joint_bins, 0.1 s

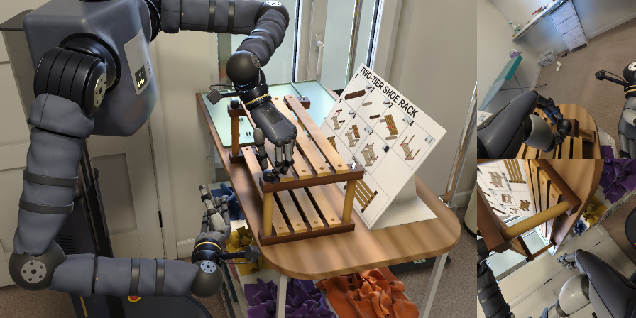R joints -14 32 -14 99 120 -79 55, 291 -98 129, -30 77 56, 24 63 -74, 96, tips 15 -12 123, 21 106 124, 4 106 125, -13 107 122, -28 104 102. L joints 84 15 -93 116 49 -72 69, 421 -91 215, -1 0 -100, -78 62 1, 17, tips 15 -31 124, 23 -63 125, 6 -63 125, -10 -40 66, -21 -39 59. Torso joints 817. Base. Camera 461 -967 806, -10 83 -55, 99 12 -1

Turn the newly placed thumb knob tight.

128 128 128 130 128 129 129 255 128 128 128 128 128 128 128 128 128 128 128 128 128 128 128 128 114 128 122 129 96 169 47 128 128 128 128 128 128 128 128 128 128 128 128 128 128 128 126 128 128 128
